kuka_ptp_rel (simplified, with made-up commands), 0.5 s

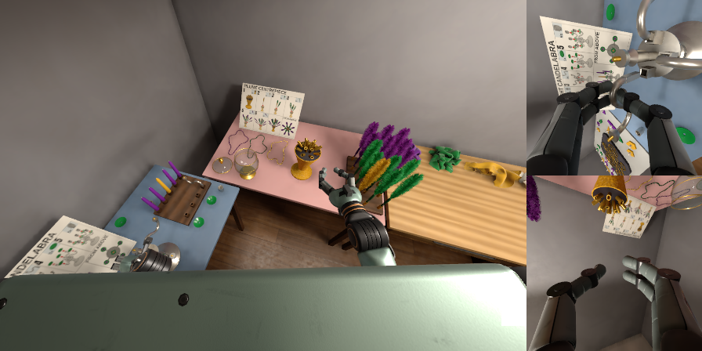R joints -36 12 136 0 -24 -90, 450 -243 1177, 97 8 -25, -12 98 -17, 23, tips 0 -20 145, 12 20 147, -12 20 147. L joints -45 20 124 -35 -85 101, 197 469 1001, 10 75 -66, -10 -65 -75, 3, tips 0 10 145, 12 -10 146, -12 -10 146. Torso joints 935. Base. Camera 120 -1 1683, 54 -1 -84, -2 -100 0

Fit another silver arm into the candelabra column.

R: PTP_REL {A1 0.01, A2 0.03, A3 -0.01, A4 -0.02, A5 -0.01, A6 0.05}
R: GRIP(23.9)
L: PTP_REL {A1 0.44, A2 -0.11, A3 -0.34, A4 0.16, A5 -0.23, A6 -0.50}
L: GRIP(0.0)
